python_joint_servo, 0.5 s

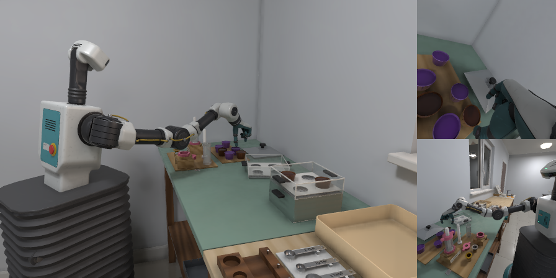R joints 81 1 41 0 -68 1, 802 -241 101, 12 0 -99, 99 -3 12, 41, tips 15 8 124, 15 86 125, 6 44 74, -10 40 66, -22 40 59. Torso joints 199. Base. Camera -504 -1128 521, 74 63 -25, 65 -76 -1
arm.servo_j([1.417, 0.015, 0.717, -0.006, -1.187, 0.013])
arm.gripper.move(0.041)
arm.move_thumb(0.015, 0.008, 0.124)
arm.move_index(0.015, 0.086, 0.125)
arm.move_middle(0.006, 0.044, 0.074)
arm.move_ring(-0.010, 0.040, 0.066)
arm.move_little(-0.022, 0.040, 0.059)
torso.move(0.199)
base.move(0.000, 0.000, 0.000)

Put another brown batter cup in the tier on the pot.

arm.servo_j([1.401, 0.002, 0.657, -0.024, -1.105, 0.032])
arm.gripper.move(0.042)
arm.move_thumb(0.014, 0.008, 0.124)
